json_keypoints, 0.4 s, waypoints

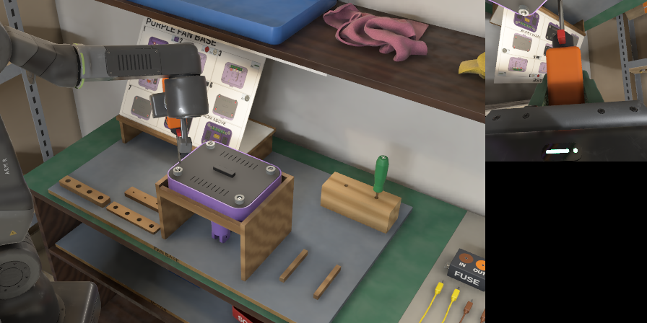R 399 -297 1178, 80 22 -56, -27 96 -1, 42. Camera -757 -458 1908, 79 1 -61, 1 -100 -1
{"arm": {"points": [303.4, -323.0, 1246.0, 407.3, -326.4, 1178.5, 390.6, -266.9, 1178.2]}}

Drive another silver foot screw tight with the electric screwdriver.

{"arm": {"points": [308.6, -315.6, 1231.7, 411.2, -314.0, 1164.3, 397.3, -264.4, 1164.1]}}
